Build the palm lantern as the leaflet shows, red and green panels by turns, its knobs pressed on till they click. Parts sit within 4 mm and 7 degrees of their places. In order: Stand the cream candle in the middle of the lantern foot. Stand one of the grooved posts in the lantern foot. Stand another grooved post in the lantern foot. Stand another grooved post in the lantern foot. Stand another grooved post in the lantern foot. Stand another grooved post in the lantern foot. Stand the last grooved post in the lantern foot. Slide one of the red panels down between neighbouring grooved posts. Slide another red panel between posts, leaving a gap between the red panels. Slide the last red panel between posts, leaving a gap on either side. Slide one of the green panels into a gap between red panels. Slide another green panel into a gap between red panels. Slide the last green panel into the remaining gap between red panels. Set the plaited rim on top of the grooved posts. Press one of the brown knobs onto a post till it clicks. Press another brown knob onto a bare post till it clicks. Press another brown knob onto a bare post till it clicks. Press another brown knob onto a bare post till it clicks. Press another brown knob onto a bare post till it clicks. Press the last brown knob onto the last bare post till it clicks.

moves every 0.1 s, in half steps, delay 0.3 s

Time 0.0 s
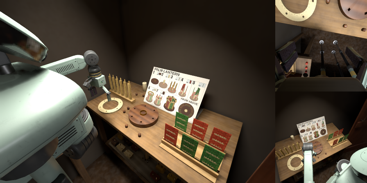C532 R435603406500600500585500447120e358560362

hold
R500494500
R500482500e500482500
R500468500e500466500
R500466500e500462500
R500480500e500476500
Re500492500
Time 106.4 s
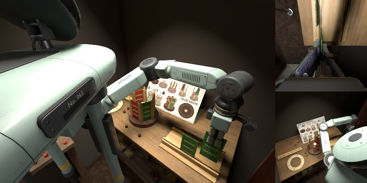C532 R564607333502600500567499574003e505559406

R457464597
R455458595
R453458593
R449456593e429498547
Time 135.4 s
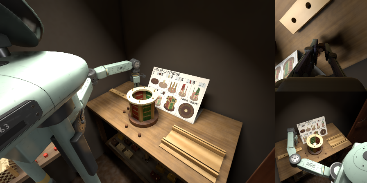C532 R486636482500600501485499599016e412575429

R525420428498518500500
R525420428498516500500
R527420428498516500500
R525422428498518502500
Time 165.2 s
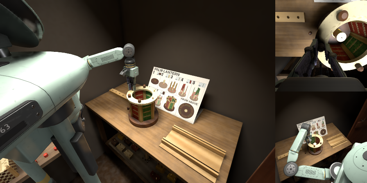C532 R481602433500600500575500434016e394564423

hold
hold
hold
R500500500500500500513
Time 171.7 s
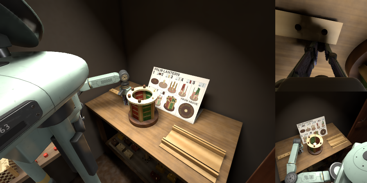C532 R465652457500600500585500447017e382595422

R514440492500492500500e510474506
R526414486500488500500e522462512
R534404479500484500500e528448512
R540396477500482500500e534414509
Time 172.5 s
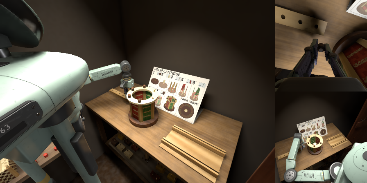C532 R472628453500600501591501459016e388577424

R554404469500474500500
R565424461500468500500
R579440453500462500500
R587460447500458500500e578474503
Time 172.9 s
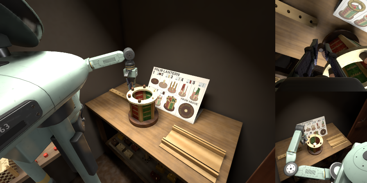C532 R480609448500600500595500470016e395564423

R595476445500456500500
R597494445500454498500
R593502445500454498500
R575516455500462498500
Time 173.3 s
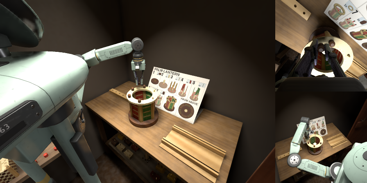C532 R498595437499600500600501500016e414554423

R552526469500474498500
R524522486
R508510494
R500502500500500500500
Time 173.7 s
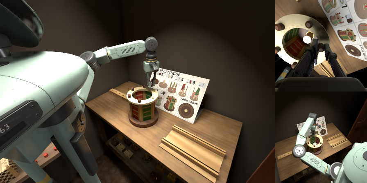C532 R514596428499600500596501526016e426551422

hold
hold
R500508500
R500516500
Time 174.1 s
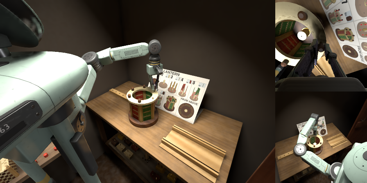C532 R517598426500600500595500532016e428552422

R500522500
R500522500
R500522500
R500520502
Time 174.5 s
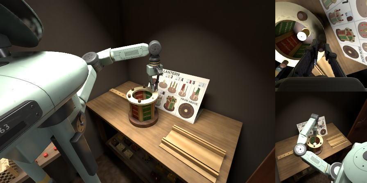C532 R517601426500600500595500532016e428553423

R498520502
hold
hold
R500506502
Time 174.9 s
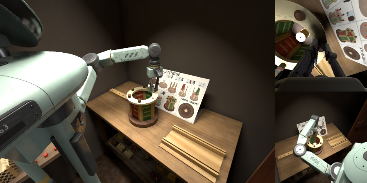C532 R517603426500600500595500532016e427554423

R500496502
R500492502
hold
hold
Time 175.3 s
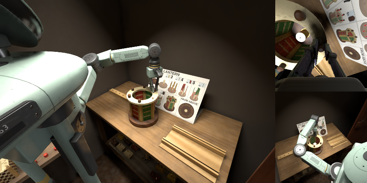C532 R517603426500600500595500532016e427554423

hold
R500502500
R500506500
hold
hold
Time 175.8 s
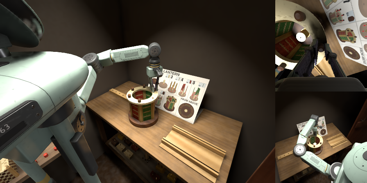C532 R517602426500600500595500532016e427554423

hold
R500500500500500500513
hold
hold
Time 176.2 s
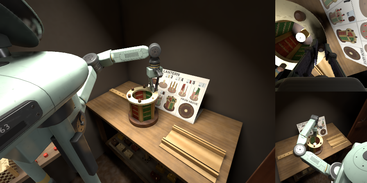C532 R517603426500600500595500532016e427554423

hold
hold
hold
hold
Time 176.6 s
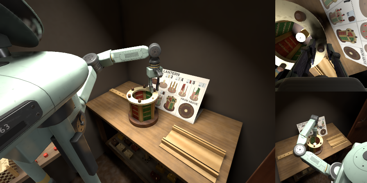C532 R517603426500600500595500532030e427554423

hold
R500470502500500500506
R496444508
R487452542496496498500
R475486578492492496500
R468510605488490494500
R468518605488492494500
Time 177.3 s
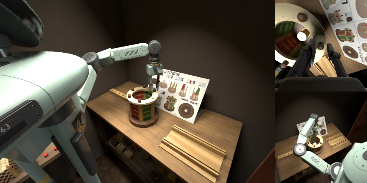C532 R517597427500600500595500532033e428552422

R468530603488492494500
R467542599490492494500
R469552596490492494500
R469556596490492496500
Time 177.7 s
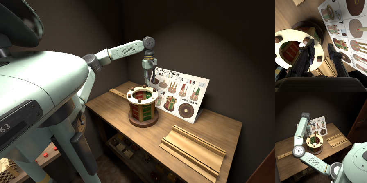C532 R510597448504600491593500538036e424558425

R471558594490492496500
R473558588492492496500
R477574572494494496500
R485590552496496498500
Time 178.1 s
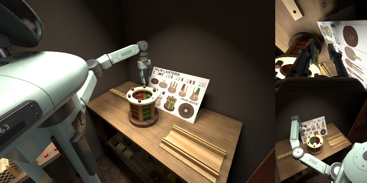C532 R504606465508598484591500542036e425565427

R489604540
R492604532500498500500
R494594524498498498500
R496570516
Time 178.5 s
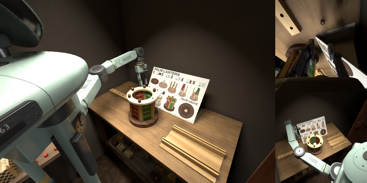C532 R499621480511597478589500546036e432575429

R498540508
hold
hold
hold
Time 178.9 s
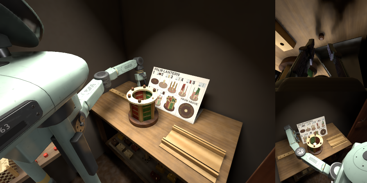C532 R498640486512596476588500547036e435585429

R500518500
R500534500
R500544500
R500538500500498500500
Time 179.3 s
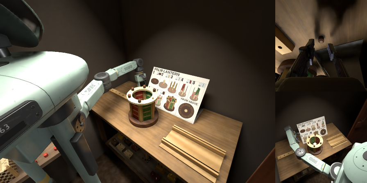C532 R498642486512596477588500547036e435585429

R500522498
hold
hold
R502500500
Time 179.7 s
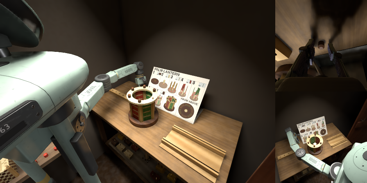C532 R498650486512597477588500548036e434590429

hold
R500500500500500500464
hold
hold
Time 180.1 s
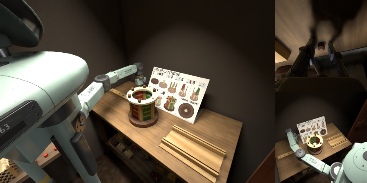C532 R498650486512597477588500548036e434590429

hold
hold
hold
hold
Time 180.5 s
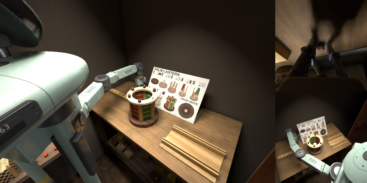C532 R498650486512597477588500548025e434590430

hold
hold
hold
R500472492500502500500
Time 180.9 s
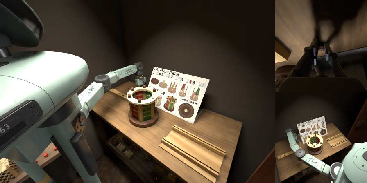C532 R498650486512597477588500548017e434590430

R498444482500504500500
R491422464500506500500
R487416448500508500500
R489412438500510500500
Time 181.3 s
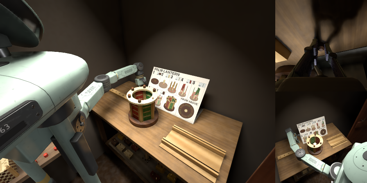C532 R498647485512597477588500547017e431587430

R495410434498510500500
R501410436498510502500
R505410436498510502500e482448490
R507412438498510500500e488448490
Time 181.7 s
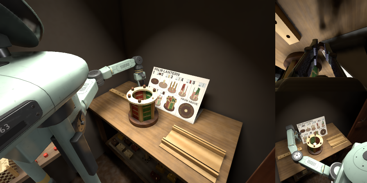C532 R496632476511597478590499543017e422580430

R509410436498510500500
R509410436498510500500
R511416436498510500500
R513424426498512500500
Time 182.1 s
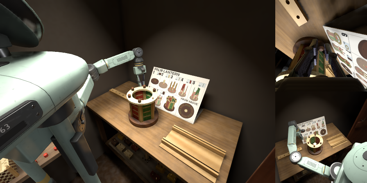C532 R497613463509597477593500536017e416570428

R517440418498512500500
R525466408498514500500
R531490404498516500500
R534502395498516500500
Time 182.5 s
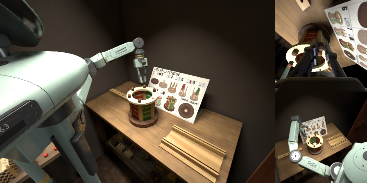C532 R499595446507597476596500528017e416559426

R536504395498516500500
R536506395498516500500
R535510401498516500500e530494498
R527520424498512500500e524496498
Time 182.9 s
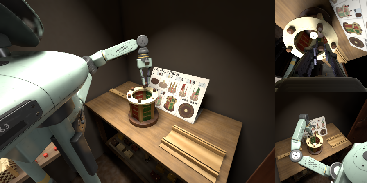C532 R505592426504597475598500518017e418558425

R519528446498508500500e516506502
R510522474
R504510492500502498500
hold
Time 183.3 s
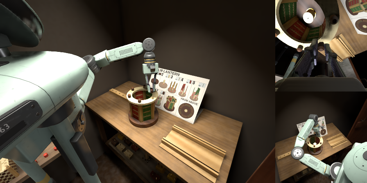C532 R511594409501597475600501509017e423557425

hold
R500508502
R500518504
R500524502
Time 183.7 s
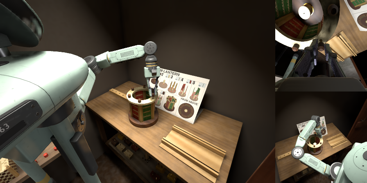C532 R512597406502597474600500507017e423558425

R500522502
R500520500
R500520500
R500518500
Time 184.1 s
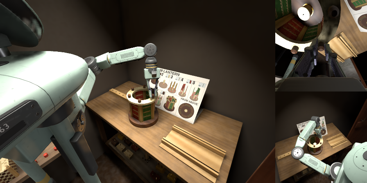C532 R512600406502597474600500507017e423560426

R500518502
hold
hold
R500504502
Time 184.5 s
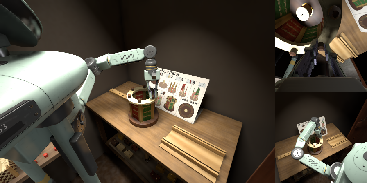C532 R513602406502596474600499507017e423561426

R500494502
R500492500
hold
hold
hold
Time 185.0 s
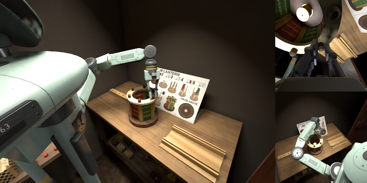C532 R513601407502597474600500507017e423561426

R500500500
R500504500
hold
hold
hold
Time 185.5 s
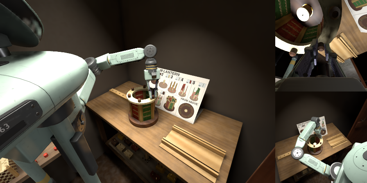C532 R513601406502597474600500507017e423561426

R500500500500500502513
hold
hold
hold
hold
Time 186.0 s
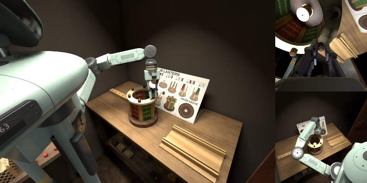C532 R513602406501597474600500507019e423561426

hold
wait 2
R498468498500500500520
R498438488
R495430454
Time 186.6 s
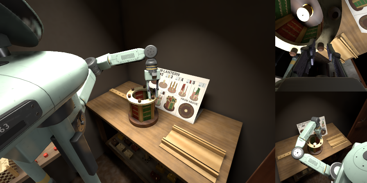C532 R513602406501597474600501507030e423561426

R491446416
R488458392e500462484
R486466392e508478490
R489472404e518500498
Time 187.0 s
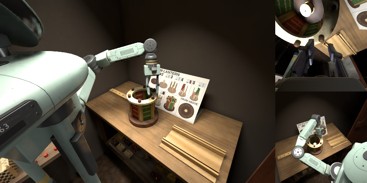C532 R512591400501597474600501507045e424554423

R491480426
R495490458
R498494484
R500500498
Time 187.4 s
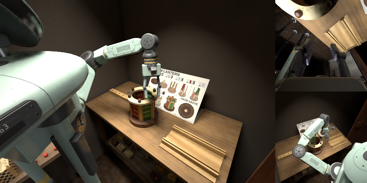C532 R509584382501597475600500507050e426551422

hold
hold
hold
hold
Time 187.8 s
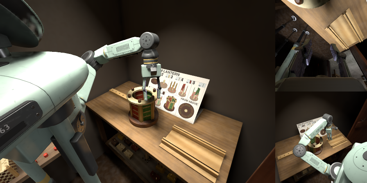C532 R509583376501597475600501507050e427551422

hold
hold
hold
hold
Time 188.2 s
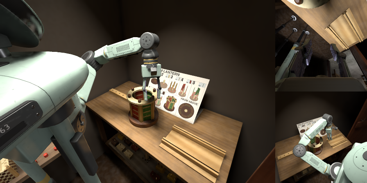C532 R509583376501597474600501507050e427551422

hold
hold
hold
hold
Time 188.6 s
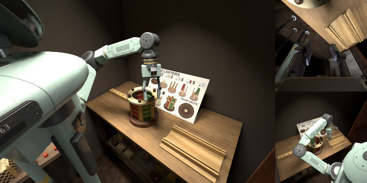C532 R509583376501597474600501507050e427551422

done
